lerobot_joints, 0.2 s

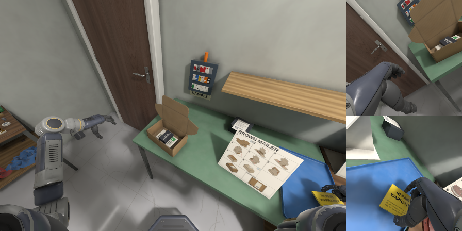R joints 94 46 -17 53 49 -87 -74, 230 -696 50, 1 -1 -100, 100 -8 1, 45, tips 15 5 124, 15 86 125, 6 44 65, -10 41 58, -21 41 53. L joints 62 42 -37 83 65 -80 -44, 538 371 165, 21 -12 -97, -84 48 -24, 85, tips 15 3 124, 21 -96 126, 4 -96 126, -12 -98 122, -27 -95 107. Torso joints 581. Base. Head 0 43. Camera 115 -1 667, 73 0 -68, 0 -100 0
{"right_j1.pos": 94.3, "right_j2.pos": 45.6, "right_j3.pos": -17.1, "right_j4.pos": 53.4, "right_j5.pos": 48.6, "right_j6.pos": -87.3, "right_j7.pos": -74.4, "right_grip.pos": 47, "right_thumb_x.pos": 14.5, "right_thumb_y.pos": 5.2, "right_thumb_z.pos": 124.0, "right_index_x.pos": 14.5, "right_index_y.pos": 85.9, "right_index_z.pos": 125.4, "right_middle_x.pos": 6.2, "right_middle_y.pos": 43.9, "right_middle_z.pos": 65.1, "right_ring_x.pos": -9.7, "right_ring_y.pos": 41.2, "right_ring_z.pos": 58.5, "right_little_x.pos": -21.4, "right_little_y.pos": 40.8, "right_little_z.pos": 52.8, "left_j1.pos": 62.4, "left_j2.pos": 42.2, "left_j3.pos": -37.3, "left_j4.pos": 83.4, "left_j5.pos": 64.5, "left_j6.pos": -80.4, "left_j7.pos": -44.1, "left_grip.pos": 88, "left_thumb_x.pos": 14.9, "left_thumb_y.pos": 3.3, "left_thumb_z.pos": 124.3, "left_index_x.pos": 20.7, "left_index_y.pos": -96.4, "left_index_z.pos": 125.7, "left_middle_x.pos": 3.5, "left_middle_y.pos": -96.4, "left_middle_z.pos": 125.6, "left_ring_x.pos": -12.2, "left_ring_y.pos": -97.7, "left_ring_z.pos": 122.1, "left_little_x.pos": -27.2, "left_little_y.pos": -94.6, "left_little_z.pos": 107.1, "t1.pos": 580.7, "forward.pos": 0.0, "left.pos": 0.0, "turn_left.pos": 0.0, "pan.pos": -0.1, "tilt.pos": 42.9}

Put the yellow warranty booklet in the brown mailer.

{"right_j1.pos": 94.5, "right_j2.pos": 45.9, "right_j3.pos": -16.9, "right_j4.pos": 55.4, "right_j5.pos": 48.5, "right_j6.pos": -88.8, "right_j7.pos": -72.6, "right_grip.pos": 31, "right_thumb_x.pos": 14.8, "right_thumb_y.pos": 12.6, "right_thumb_z.pos": 124.2, "right_index_x.pos": 14.9, "right_index_y.pos": 79.1, "right_index_z.pos": 125.5, "right_middle_x.pos": 6.2, "right_middle_y.pos": 43.9, "right_middle_z.pos": 65.0, "right_ring_x.pos": -9.7, "right_ring_y.pos": 41.7, "right_ring_z.pos": 57.9, "right_little_x.pos": -21.0, "right_little_y.pos": 40.8, "right_little_z.pos": 52.9, "left_j1.pos": 62.4, "left_j2.pos": 42.2, "left_j3.pos": -37.3, "left_j4.pos": 83.4, "left_j5.pos": 64.5, "left_j6.pos": -80.4, "left_j7.pos": -44.2, "left_grip.pos": 88, "left_thumb_x.pos": 15.0, "left_thumb_y.pos": 3.2, "left_thumb_z.pos": 124.3, "left_index_x.pos": 20.6, "left_index_y.pos": -96.5, "left_index_z.pos": 125.6, "left_middle_x.pos": 3.6, "left_middle_y.pos": -96.5, "left_middle_z.pos": 125.6, "left_ring_x.pos": -12.2, "left_ring_y.pos": -97.8, "left_ring_z.pos": 122.1, "left_little_x.pos": -27.8, "left_little_y.pos": -97.3, "left_little_z.pos": 105.8, "t1.pos": 580.9, "forward.pos": 0.1, "left.pos": 0.1, "turn_left.pos": 0.0, "pan.pos": -0.1, "tilt.pos": 42.9}
